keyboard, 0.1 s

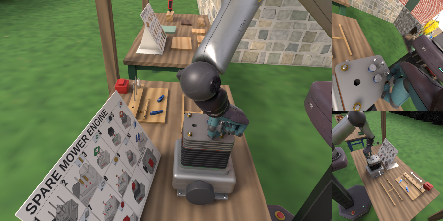R 164 413 450, 0 100 0, 88 0 48, 5, tips 18 32 106, 19 61 109, 7 44 67, -9 40 59, -21 39 54. Base. Camera 628, 1 59 81, 100 -3 0

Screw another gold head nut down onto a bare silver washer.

> q3 index 0 0 -1 middle 0 0 2 ring 0 0 2 little 0 -1 1
